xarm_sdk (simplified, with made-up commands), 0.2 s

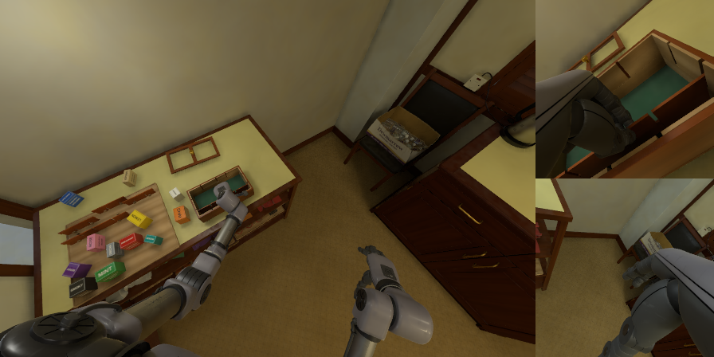R 350 -270 1103, 0 0 -100, 100 0 0, 96, tips 15 -12 123, 26 105 124, 5 106 125, -16 106 122, -40 102 103. L 503 341 907, 4 3 -100, -65 -76 -5, 0, tips 15 -41 124, 21 -53 125, 5 -53 124, -12 -43 55, -28 -40 51. Base. Camera 221 22 1783, 44 16 -88, 34 -94 0
right.set_servo_cartesian([350.0, -269.9, 1102.8, -179.9, 0.0, 90.0])
right.set_gripper_position(850)
right.move_thumb(15.0, -12.0, 123.1)
right.move_index(25.9, 105.4, 124.4)
right.move_middle(5.0, 106.2, 125.3)
right.move_ring(-16.1, 106.2, 121.7)
right.move_little(-39.7, 102.0, 103.2)
left.set_servo_cartesian([502.9, 340.6, 906.8, -177.3, -0.6, -40.5])
left.set_gripper_position(0)
left.move_thumb(15.0, -41.0, 123.6)
left.move_index(21.0, -53.4, 125.3)
left.move_middle(5.0, -53.3, 124.4)
left.move_ring(-11.8, -42.7, 55.5)
left.move_little(-27.7, -39.9, 50.9)
base.move(0.0, 0.0, 0.0)

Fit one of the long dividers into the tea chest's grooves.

right.set_servo_cartesian([350.0, -270.0, 1102.8, -179.9, 0.0, 89.9])
right.move_thumb(15.0, -11.9, 123.1)
left.set_servo_cartesian([502.5, 341.1, 902.8, -178.2, -0.4, -40.5])
left.move_thumb(18.5, -60.0, 115.1)
left.move_index(19.5, -40.9, 119.8)
left.move_middle(5.0, -44.3, 119.9)
left.move_ring(-11.7, -42.7, 55.4)
left.move_little(-27.3, -39.2, 51.4)
